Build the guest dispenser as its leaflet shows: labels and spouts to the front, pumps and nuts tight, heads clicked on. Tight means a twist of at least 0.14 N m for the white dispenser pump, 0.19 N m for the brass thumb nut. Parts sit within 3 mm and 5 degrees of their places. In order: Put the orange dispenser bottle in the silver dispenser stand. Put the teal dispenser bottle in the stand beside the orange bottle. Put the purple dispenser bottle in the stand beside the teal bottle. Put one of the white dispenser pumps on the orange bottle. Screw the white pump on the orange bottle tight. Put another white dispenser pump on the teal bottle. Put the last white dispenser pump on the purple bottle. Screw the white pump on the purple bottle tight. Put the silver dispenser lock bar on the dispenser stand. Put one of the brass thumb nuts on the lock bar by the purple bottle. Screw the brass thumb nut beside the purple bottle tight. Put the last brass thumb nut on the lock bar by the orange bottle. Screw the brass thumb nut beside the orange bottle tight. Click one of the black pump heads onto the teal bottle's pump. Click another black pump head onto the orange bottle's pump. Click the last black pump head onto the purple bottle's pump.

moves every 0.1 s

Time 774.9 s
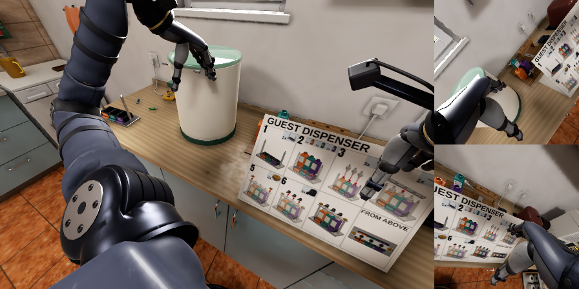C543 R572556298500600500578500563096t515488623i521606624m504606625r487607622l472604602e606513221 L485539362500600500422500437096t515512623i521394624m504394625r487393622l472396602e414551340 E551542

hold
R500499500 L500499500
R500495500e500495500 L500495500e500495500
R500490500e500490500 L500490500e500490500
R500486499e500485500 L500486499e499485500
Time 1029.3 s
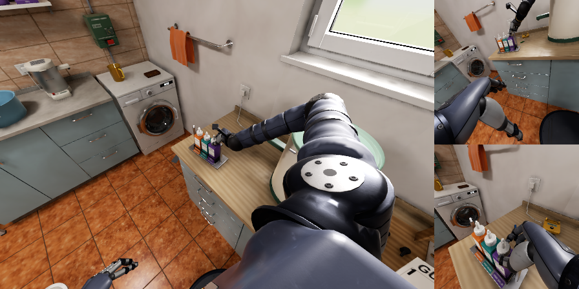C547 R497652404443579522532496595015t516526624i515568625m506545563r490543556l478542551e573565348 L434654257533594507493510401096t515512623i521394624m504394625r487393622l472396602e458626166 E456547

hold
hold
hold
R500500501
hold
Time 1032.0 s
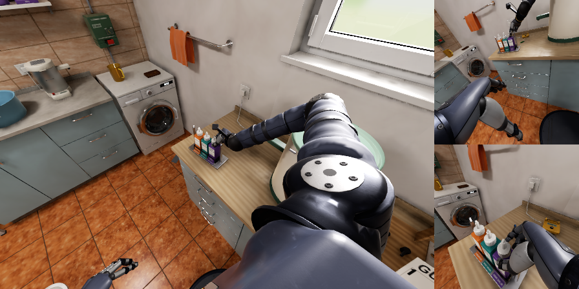C547 R497652404443579522532496595025t515519624i515575626m506543574r490540566l478539559e573565348 L434654257533594507493510401096t515512623i521394624m504394625r487393622l472396602e457626166 E456547

R499500501499500497500
R498499501498500493500
R498496501496500490500
R497494501495500487500
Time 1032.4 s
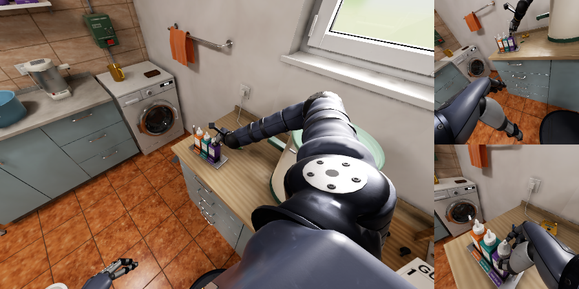C547 R497652404451585520532496595025t515519624i515575626m506543574r490540566l478539559e572564349 L434654257533594507493510401096t515512623i521394624m504394625r487393622l472396602e457626166 E456547

R497494501494500483500
R496496501492500481500
R496498502492500480500
R496499502492500480500
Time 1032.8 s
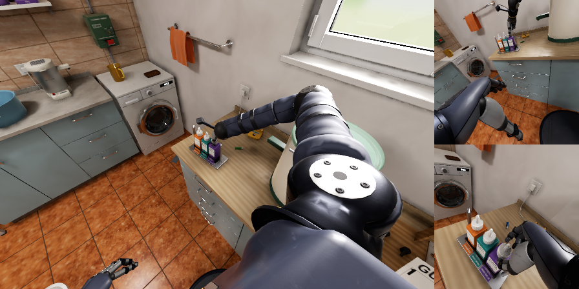C547 R496650405475596510531498595025t515519624i515575626m506543574r490540566l478539559e564561353 L434654257533594507493510401096t515512623i521394624m504394625r487393622l472396602e457626166 E456547

R497499501493500483500e476496508
R498499500495500488500
hold
hold
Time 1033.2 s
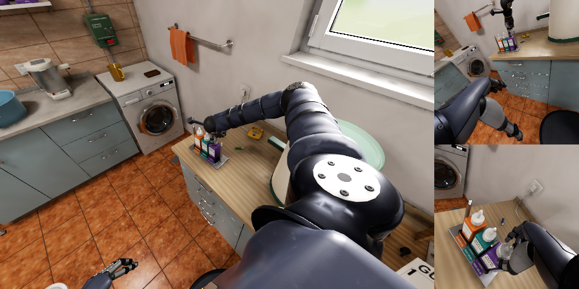C547 R496650404493600502531500595025t515519624i515575626m506543574r490540566l478539559e557560355 L434654257533594507493510401096t515512623i521394624m504394625r487393622l472396602e458626166 E456547

hold
hold
hold
Rt500501500i500499500
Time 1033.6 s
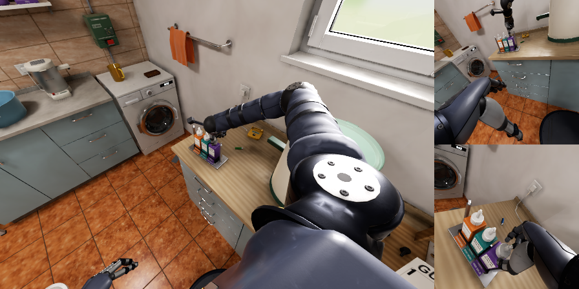C547 R496650405493600502531500595025t515519624i515575626m506543574r490540566l478539559e556560355 L434654257533594507493510401096t515512623i521394624m504394625r487393622l472396602e457626166 E456547

Rt500505500i500494500
hold
Rt500504500i500494500
Rt500504500i500494500
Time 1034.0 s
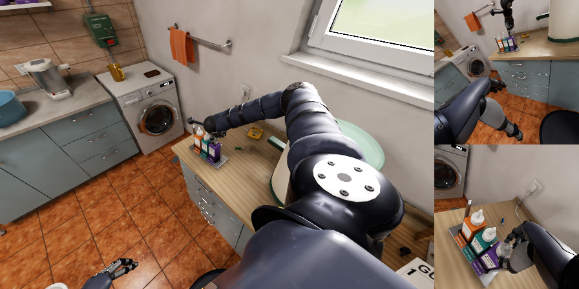C547 R496650405493600502531500595019t515523624i515570626m506543574r490540566l478539559e557560355 L434654257533594507493510401096t515512623i521394624m504394625r487393622l472396602e458626166 E456547

Rt500499500i500494500
Rt500502499i500496499
Rt501508498i501493498m500500498r500500499l501500499
Rt501515497i501490497m500500497r500500497l501500497
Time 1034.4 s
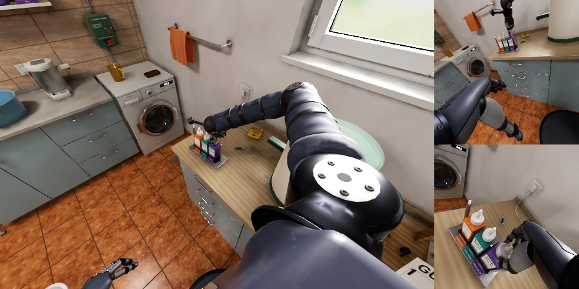C547 R496650405493600502531500595017t515523624i515567626m506543574r490540566l479539559e557560355 L434654257533594507493510401096t515512623i521394624m504394625r487393622l472396602e458626166 E456547

Ri502489497m500500497
Rt501514497i502487496m500500497r500500497l501500497
Rm500500497r500500497l501500498
Rm500500497l500500498
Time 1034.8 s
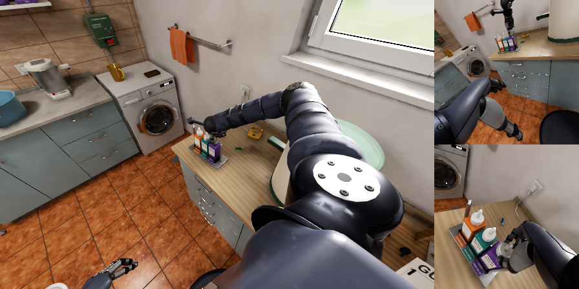C547 R496650405493600502531500595015t515525624i516566625m506543570r490540562l479539556e557560355 L434654257533594507493510401096t515512623i521394624m504394625r487393622l472396602e458626166 E456547

Rm500500497r500500497l500500498
hold
Rm500500497r500501497l500501498
hold
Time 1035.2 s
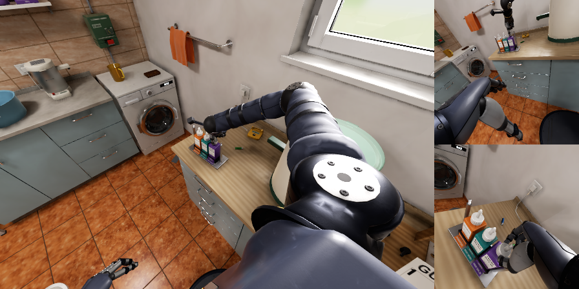C547 R496650404493600502531500595015t515525624i516566625m507544566r490540559l479540553e557560355 L434654257533594507493510401096t515512623i521394624m504394625r487393622l472396602e458626166 E456547

Ri501488497m500500497l500501498
hold
Rm500501498r500501499l500501499
hold
hold
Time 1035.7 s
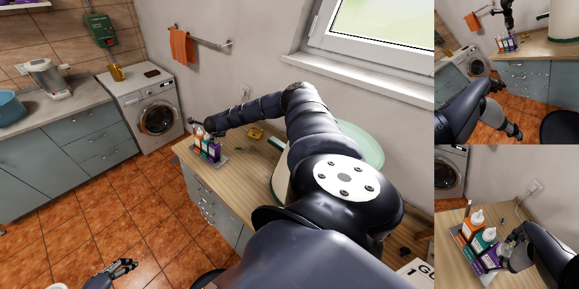C547 R496650405493600502531500595016t515525624i515567625m507545563r490542556l478541551e557560355 L434654257533594507493510401096t515512623i521394624m504394625r487393622l472396602e458626166 E456547

Rm500501500r499501499
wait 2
Rt501511497i502489497m500500501r500500501
Rt500499500i500501500m500499502r500499502l500500501
Rt499495500i500505500m500499503l500499502
Rt495496500i505504500r500499502l501499502
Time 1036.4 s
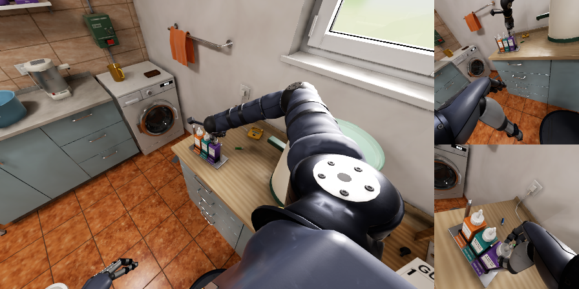C547 R496650405493600502531500595019t515523624i515569625m507544565r490541558l478541552e557560355 L434654257533594507493510401096t515512623i521394624m504394625r487393622l472396602e458626166 E456547

Rt488500500i512500500m500500502r500500502l501499502
R500500500t484506500i516494500m500500502r500500502
Rt485508500i513492500r500500502l500500502
Rt494509500i505491499
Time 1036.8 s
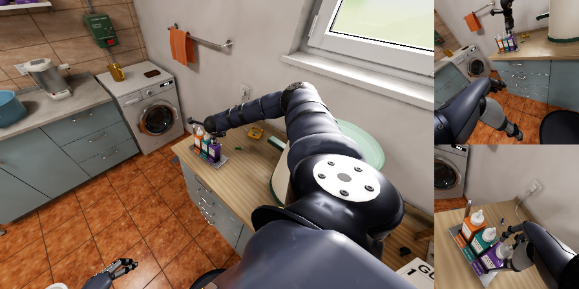C547 R496650405493600502531500595015t498525624i532566626m507544567r490541560l478540554e557560355 L434654257533594507493510401096t515512623i521394624m504394625r487393622l472396602e458626166 E456547

Rt504512500i497489498m500500501r500500501
Rt511514499i492486497r500500501
Rt513509500i493489497m500500501
Ri493490497
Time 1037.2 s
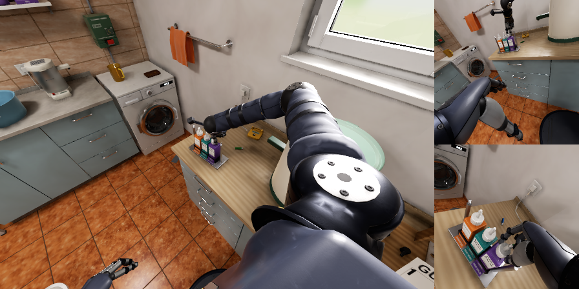C547 R496650405493600502531500595006t499531625i531560626m507544568r490541562l478540555e556560355 L434654257533594507493510401096t515512623i521394624m504394625r487393622l472396602e458626166 E456547

Rt512508499i493490496m500500501l501500501
Rt513510498i493490496
Rt513511497i493490495r500500501
Rt513512496i492490495
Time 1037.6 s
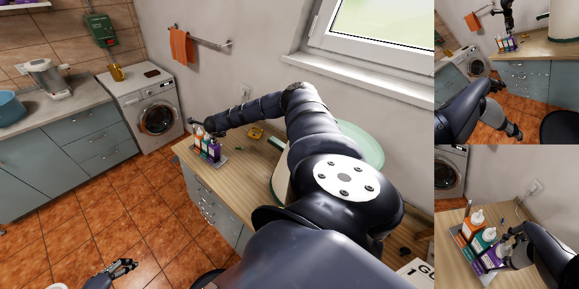C547 R496650405493600502531500595012t505527625i526563626m506544569r490541562l479540556e556560355 L434654257533594507493510401096t515512623i521394624m504394625r487393622l472396602e457626166 E456547

Rt513513496i493489495
Rt512514496i494488496
Rt510515496i496487496
Rt503501499i496501500
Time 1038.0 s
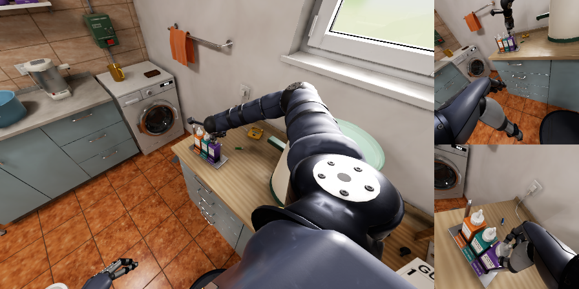C547 R496650405493600503531500595016t515524625i517565625m506544569r490541563l479540556e556560355 L434654257533594507493510401096t515512623i521394624m504394625r487393622l472396602e457626166 E456547

Rt501498499i498504500
Rt500496499i500506500
Rt497497500i502504500
R500500500t491500500i509500500
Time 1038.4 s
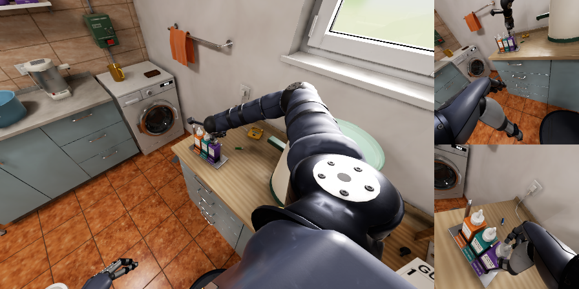C547 R496650405493600503531500595022t515520624i516571625m507544569r490541563l479540556e556560355 L434654257533594507493510401096t515512623i521394624m504394625r487393622l472396602e458626166 E456547

Rt485505500i515495500
Rt484508500i515492500
Rt490509500i509492500
Rt500511500i500490499
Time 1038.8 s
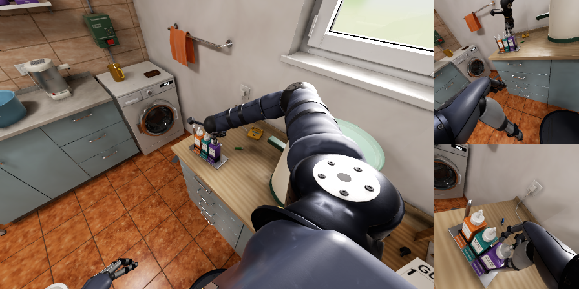C547 R496650405493600502531500595012t497527624i533564625m507544569r490541563l479540556e556560355 L434654257533594507493510401096t515512623i521394624m504394625r487393622l472396602e457626166 E456547

Rt509513499i494487497
Rt511514499i492486496
Rt512508500i493490497
Rt512508499
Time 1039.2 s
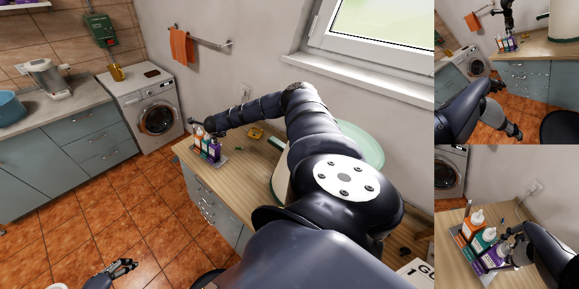C547 R496651405493600502531500595005t499532624i531559625m507544569r490541563l479540556e556561355 L434654257533594507493510401096t515512623i521394624m504394625r487393622l472396602e458626166 E456547

Rt513508499i492491496
Rt513509498i492491496
Rt514510497i492490495
Rt514512496i493489495
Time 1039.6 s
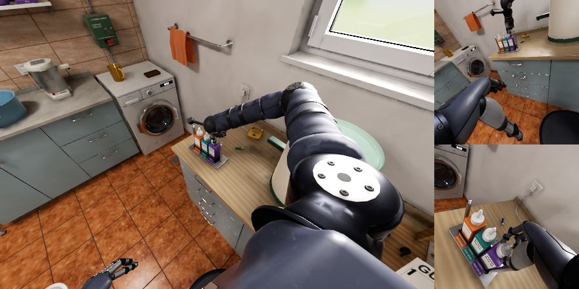C547 R496651405493600502531500595013t506526625i525564626m507544569r490541563l479540556e556561355 L434654257533594507493510401096t515512623i521394624m504394625r487393622l472396602e458626166 E456547

Rt512514496i493488496
Rt511515496
hold
Rt502499499i498502500
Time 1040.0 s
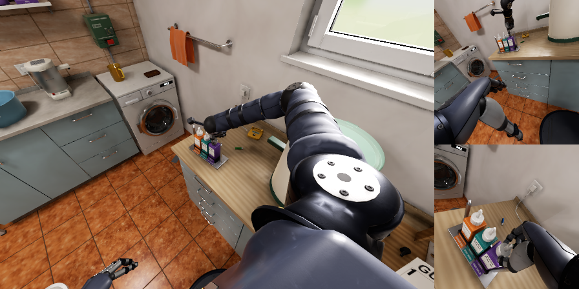C547 R496651405493600503531500595016t516524625i516566625m507544569r490541563l479540556e556561355 L434654257533594507493510401096t515512623i521394624m504394625r487393622l472396602e457626166 E456547

Rt500496499i499505500
Rt498497499i500505500
Rt493499500i506502500
Rt486503500i512498500
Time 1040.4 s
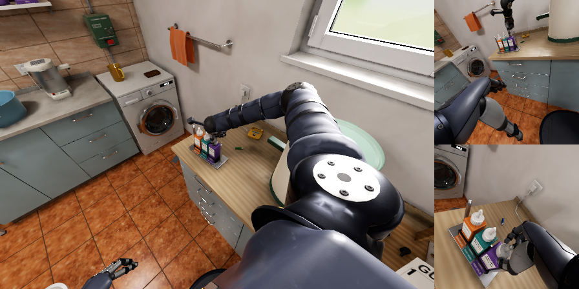C547 R496651405493600503531500595022t513521624i517571626m507544569r490541563l479540556e556561355 L434654257533594507493510401096t515512623i521394624m504394625r487393622l472396602e458626166 E456547

Rt483507500i515494500
Rt488509500i512492500
Rt496510500i504491499
R500500500t506512500i496488498
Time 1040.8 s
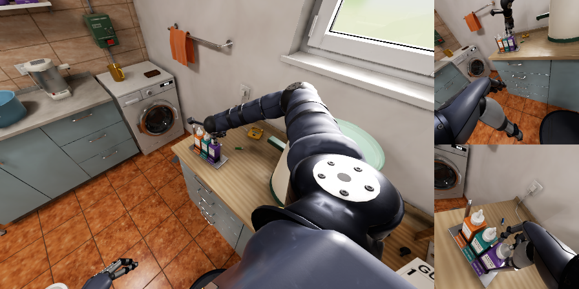C547 R496651405493600502531500595012t497528624i533564626m507544569r490541563l479540556e556560355 L434654257533594507493510401096t515512623i521394624m504394625r487393622l472396602e457626166 E456547

Rt511514499i492486496
Rt512509500i493489497
Rt512508499
Rt512508499i493490496
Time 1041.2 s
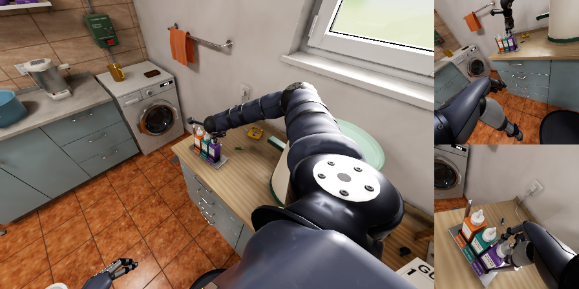C547 R496650405493600502531500595007t501531625i530560626m507544569r490541563l479540556e556561355 L434654257533594507493510401096t515512623i521394624m504394625r487393622l472396602e458626166 E456547

Rt512509498i492490496
Rt513510497i492490495
Rt514511496i492490495
Rt513513496i493489495
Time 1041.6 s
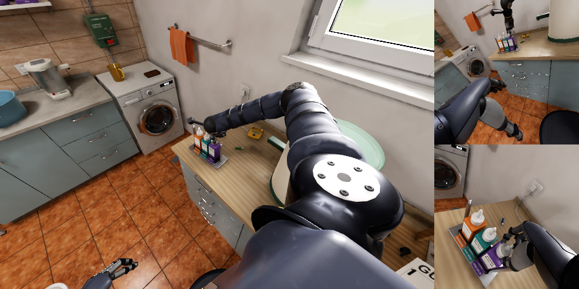C547 R496651405493600502531500595013t506526625i525563626m507544569r490541563l479540556e556561355 L434654257533594507493510401096t515512623i521394624m504394625r487393622l472396602e458626166 E456547

Rt512515496i494488496
Ri496487496
Rt503501499i496501500
Rt501498499i499504500
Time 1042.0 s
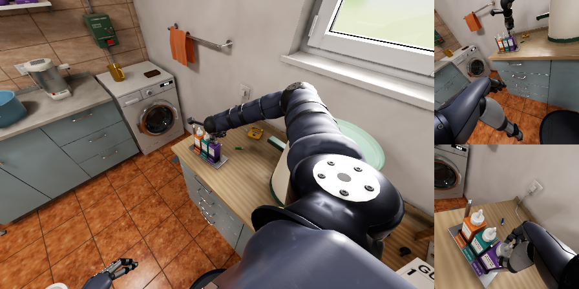C547 R496651405493600503531500595016t515524625i515566625m507544569r490541563l479540556e556561355 L434654257533594507493510401096t515512623i521394624m504394625r487393622l472396602e457626166 E456547

Rt500497499i500505500
Rt496498500i504503500
R500500500t489500500i510500500
Rt484505500i515495500
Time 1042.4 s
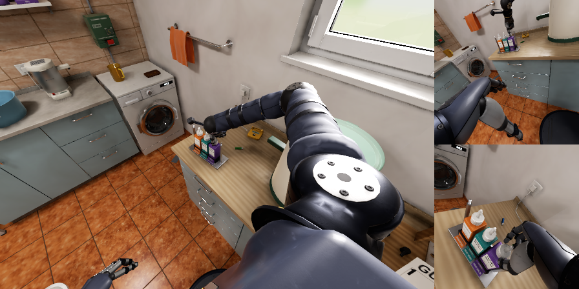C547 R496651405493600503531500595022t511521624i520571625m507544569r490541563l479540556e556561355 L434654257533594507493510401096t515512623i521394624m504394625r487393622l472396602e458626166 E456547

Rt484508500i514492500
Rt492510500i507491500
Rt503512500i499489499
Rt510514499i493487497
